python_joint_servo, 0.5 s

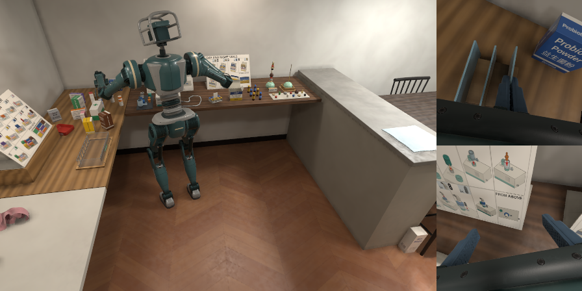R joints -9 56 20 135 -125 82 21, 412 -351 987, 64 8 -76, 13 -99 1, 110. L joints 46 32 -25 61 -138 60 -4, 683 366 867, 62 -7 -78, -11 -99 0, 2. Torso joints 400. Base. Camera -1645 493 1776, 72 -39 -58, -47 -88 1
right.servo_j([-0.160, 0.973, 0.351, 2.364, -2.189, 1.426, 0.359])
right.gripper.move(0.110)
left.servo_j([0.803, 0.555, -0.439, 1.060, -2.401, 1.045, -0.062])
left.gripper.move(0.002)
torso.move(0.400)
base.move(0.000, 0.000, 0.000)

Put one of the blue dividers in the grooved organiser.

right.servo_j([-0.165, 0.969, 0.349, 2.364, -2.195, 1.422, 0.358])
left.servo_j([0.858, 0.646, -0.381, 1.262, -2.425, 1.280, 0.084])
left.gripper.move(0.000)
torso.move(0.402)
